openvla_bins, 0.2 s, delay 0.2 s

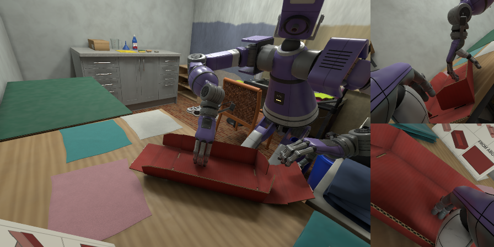R 74 113 634, -8 87 49, -24 46 -85, 85, tips 15 -4 124, 21 96 126, 4 96 125, -13 97 122. L 334 128 549, -65 70 30, 75 54 38, 56, tips 16 -11 124, 21 -82 125, 4 -82 125, -12 -83 122. Base. Camera 406, 8 -88 -46

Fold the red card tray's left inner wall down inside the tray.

128 128 128 128 128 128 219 128 128 128 128 128 128 128 128 128 128 128 128 121 118 124 127 138 133 137 128 128 128 128 128 128 128 128 128 128 128 128 128 128 128
